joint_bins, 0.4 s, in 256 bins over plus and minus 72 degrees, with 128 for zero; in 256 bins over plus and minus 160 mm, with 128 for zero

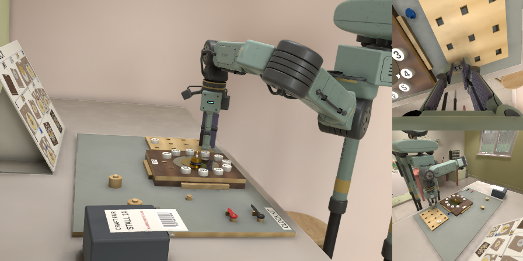R joints -45 109 78 130 68 86 -66, 544 -147 45, 0 -1 -100, -35 -94 1, 21. Torso joints 618. Base. Camera 890 1080 383, -24 -94 -24, -97 22 11

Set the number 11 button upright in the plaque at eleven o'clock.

126 124 118 124 124 140 168 0 128 128 128 128
